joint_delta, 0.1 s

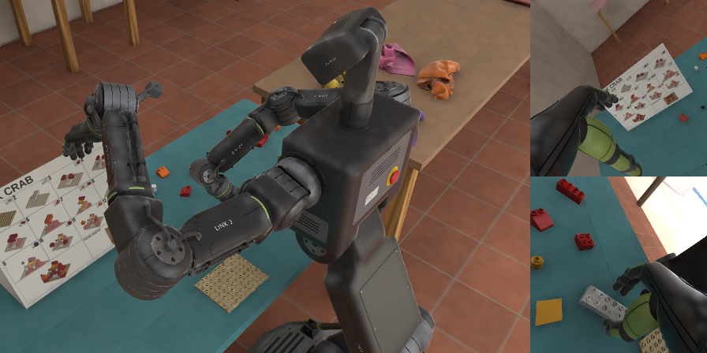R joints 69 -1 -107 74 -85 99 35, 332 -12 46, 0 0 -100, -73 -68 0, 47, tips 15 16 124, 24 78 126, 6 77 125, -10 40 66, -21 39 60. L joints 17 106 14 119 100 -77 33, 377 371 472, 0 0 -100, -100 0 0, 96, tips 15 12 123, 21 -106 124, 4 -106 125, -13 -107 122, -28 -104 102. Torso joints 476. Base. Camera -390 820 1164, 46 -60 -65, -77 -64 4

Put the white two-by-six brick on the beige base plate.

R483496487479483484486501t500500500i500500500m500500500r500500500l500500500 B500500500
